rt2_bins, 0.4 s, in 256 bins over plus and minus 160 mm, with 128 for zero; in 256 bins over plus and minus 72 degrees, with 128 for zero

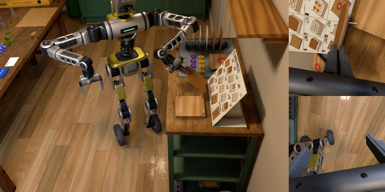R 300 -340 124, 0 0 -100, 0 -100 0, 110. L 497 214 199, 34 67 -66, -30 -58 -75, 3. Base. Camera 1704 -466 1253, -71 23 -67, 37 92 -8

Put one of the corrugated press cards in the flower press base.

0 128 128 128 128 128 128 0 172 72 103 150 116 128 255 128 128 128
